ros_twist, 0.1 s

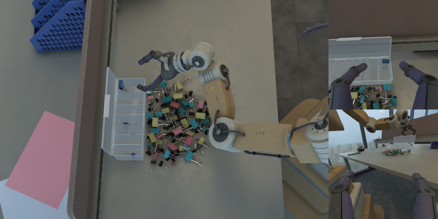R 274 -114 75, 8 99 -7, 99 -9 -13, 126, tips 0 -74 146, 0 74 147. L 599 425 169, 60 59 -54, 70 -71 0, 70, tips 0 43 144, 0 -43 145. Camera 16 736 1553, 30 -19 -94, -69 -72 -7

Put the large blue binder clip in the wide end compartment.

finished: true
